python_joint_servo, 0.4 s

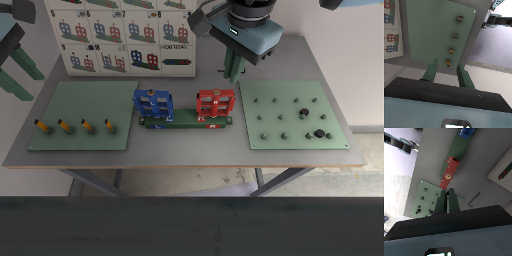R joints 139 25 -101 101 -73 84 -57, 482 -83 160, 1 0 -100, 77 64 1, 7. L joints 130 64 -88 115 -81 99 -39, 448 324 165, 0 1 -100, -100 0 0, 45. Torso joints 382. Base. Head 0 60. Camera 190 0 441, 50 0 -87, 0 -100 0
right.servo_j([2.427, 0.445, -1.769, 1.768, -1.273, 1.470, -0.993])
right.gripper.move(0.007)
left.servo_j([2.277, 1.123, -1.544, 2.005, -1.408, 1.736, -0.673])
left.gripper.move(0.045)
torso.move(0.382)
base.move(0.000, 0.000, 0.000)
head.move(0.001, 1.049)

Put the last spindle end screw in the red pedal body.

right.servo_j([2.419, 0.395, -1.765, 1.757, -1.273, 1.455, -0.957])
right.gripper.move(0.000)
left.servo_j([2.275, 1.123, -1.545, 2.005, -1.410, 1.734, -0.673])
head.move(0.003, 1.048)
